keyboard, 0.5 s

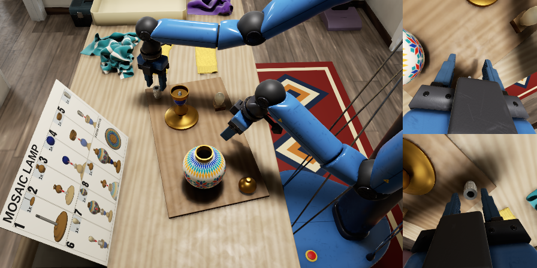R -164 778 862, 1 100 0, -91 1 40, 44. L 90 754 632, -35 90 26, 59 0 80, 56. Base. Camera 848, 0 78 63, 100 0 0

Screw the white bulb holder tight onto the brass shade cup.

R> a1 f26
